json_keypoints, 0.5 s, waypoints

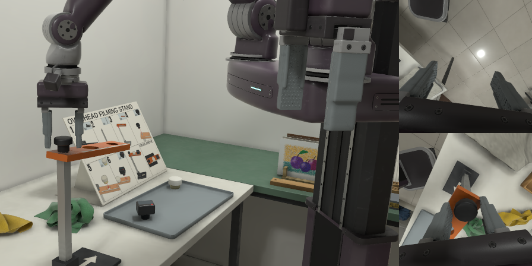R 520 -42 1099, 2 1 -100, 100 0 2, 49. L 251 458 1258, 0 -1 -100, 0 100 -1, 94. Base. Camera 492 868 1333, -27 -94 -23, -96 27 4
{"right": {"points": [518.4, -42.6, 1218.6, 485.9, -41.6, 1098.1, 554.9, -41.5, 1099.2]}, "left": {"points": [250.7, 459.4, 1377.9, 251.0, 515.3, 1257.4, 250.9, 401.3, 1258.5]}, "base": [0.0, 0.0, 0.000]}

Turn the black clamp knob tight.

{"right": {"points": [518.2, -42.4, 1218.9, 505.0, -72.3, 1098.4, 535.5, -10.4, 1099.4]}, "left": {"points": [250.6, 459.4, 1377.9, 251.0, 515.3, 1257.4, 250.8, 401.3, 1258.4]}, "base": [-0.1, -0.1, 0.000]}
